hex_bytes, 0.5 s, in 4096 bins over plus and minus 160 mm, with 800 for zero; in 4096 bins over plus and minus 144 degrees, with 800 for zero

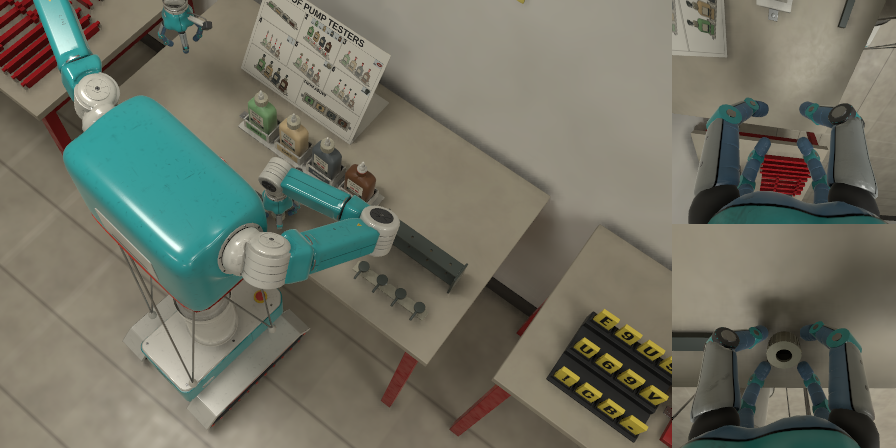R -80 1778 858, -1 100 0, 13 0 -99, 50, tips 0 -32 123, 32 0 123, 0 32 123, -32 0 123. L -333 1519 1231, -1 100 0, 29 0 -96, 50, tips 0 31 123, 31 0 123, 0 -32 123, -32 0 123. Base. Camera 1796, 4 91 42, 100 -4 0

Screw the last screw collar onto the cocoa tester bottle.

8027FD807800800800B518008668037A180080180079D7FF86A8008018008008008008008009AF800800800800800800800800800800800800800800800
